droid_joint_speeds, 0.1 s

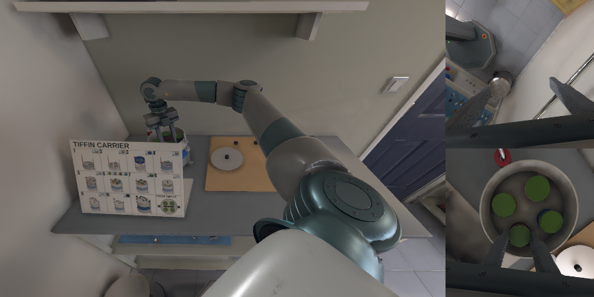R joints 90 39 -87 86 -90 93 53, 680 -262 1011, 1 0 -100, -11 -99 0, 45. L joints 61 128 -40 129 120 -99 11, 195 556 1193, 0 0 -100, 0 100 0, 128. Torso joints 730. Base. Head -45 41. Camera 108 -56 1464, 54 -53 -66, -70 -71 0

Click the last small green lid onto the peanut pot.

[0.03, 0.00, 0.01, -0.01, 0.03, 0.04, 0.00, 0.73, 0.00, 0.01, 0.01, 0.00, 0.01, 0.00, 0.00, 0.00, -0.002, 0.000, 0.000, 0.00, 0.00, 0.00]
